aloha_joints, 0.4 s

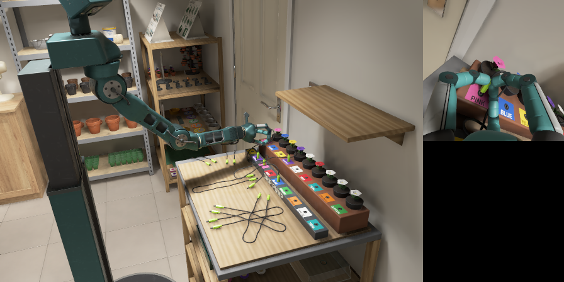R joints -15 36 48 65 -27 22, 772 189 118, 97 -2 -24, 1 -99 16, 2, tips 0 -16 137, 4 2 138, -8 4 139. Torso joints 715. Base. Camera 115 -1185 808, 23 87 -43, 96 -28 -5
[-0.258, 0.631, 0.838, 1.130, -0.470, 0.390, 0.02, 0.000, -0.016, 0.137, 0.004, 0.002, 0.138, -0.008, 0.004, 0.139, 0.715, 0.000, 0.000, 0.000]

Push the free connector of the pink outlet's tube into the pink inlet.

[-0.253, 0.636, 0.824, 1.121, -0.485, 0.407, 0.00, 0.000, -0.009, 0.132, -0.007, -0.004, 0.129, 0.005, -0.003, 0.129, 0.715, 0.000, 0.000, 0.000]
